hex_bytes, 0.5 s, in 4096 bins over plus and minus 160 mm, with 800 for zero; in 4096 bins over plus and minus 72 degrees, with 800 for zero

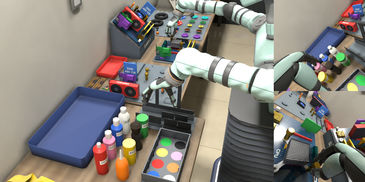R 183 776 1650, 0 100 0, -82 0 -57, 13, tips 13 26 105, 21 51 106, 5 52 105. L 56 607 771, 6 100 -2, 94 -6 -33, 81, tips 13 10 103, 18 -89 104, 3 -90 105. Base. Camera 841, -2 58 81, 100 4 0

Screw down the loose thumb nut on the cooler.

7FA8098008057FCCD7FFF8138D37B67E47C97DF7FA7C87D87FF8097FD800800800000800800800800800800800800800800800800
